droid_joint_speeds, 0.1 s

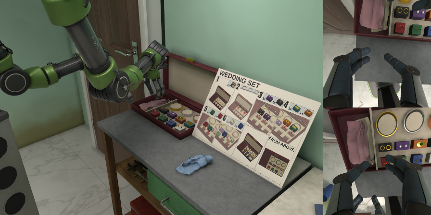R joints -6 18 78 33 -72 111, 634 -117 913, 13 -5 -99, -37 -93 0, 36, tips 0 -27 146, 12 26 146, -12 26 147. L joints -21 7 90 41 -79 80, 536 -30 905, 35 -14 -93, -37 -93 0, 30, tips 0 24 145, 12 -23 146, -12 -23 146. Torso joints 734. Camera -424 -798 1514, 75 46 -47, 51 -86 -4

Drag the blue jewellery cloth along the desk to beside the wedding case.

[0.25, -0.39, 0.53, 0.12, -0.41, 0.00, 0.71, 0.000, 0.000, 0.000, 0.000, 0.000, 0.000, 0.000, 0.000, 0.000, -0.03, -0.21, 0.31, -0.05, -0.23, 0.24, 0.76, 0.000, 0.000, 0.000, 0.000, 0.000, 0.000, 0.000, 0.000, 0.000, 0.000]
